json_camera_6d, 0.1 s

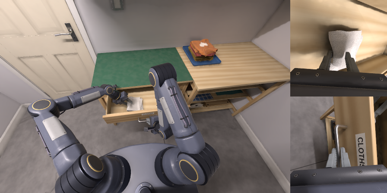R 22 175 791, -43 -6 90, -10 -99 -11, 10. L -130 52 862, 53 43 73, 84 -40 -36, 34. Base. Head -7 54. Camera 1448, 0 -58 -81
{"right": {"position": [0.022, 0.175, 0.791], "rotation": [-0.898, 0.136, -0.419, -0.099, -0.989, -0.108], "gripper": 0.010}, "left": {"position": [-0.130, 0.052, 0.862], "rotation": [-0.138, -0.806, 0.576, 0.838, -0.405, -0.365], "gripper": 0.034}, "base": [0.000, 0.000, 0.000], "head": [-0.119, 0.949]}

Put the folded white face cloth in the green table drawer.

{"right": {"position": [0.022, 0.172, 0.791], "rotation": [-0.898, 0.140, -0.418, -0.099, -0.988, -0.118], "gripper": 0.000}, "left": {"position": [-0.138, 0.043, 0.847], "rotation": [-0.138, -0.805, 0.576, 0.840, -0.403, -0.362], "gripper": 0.038}, "base": [0.000, 0.000, 0.000], "head": [-0.119, 0.949]}
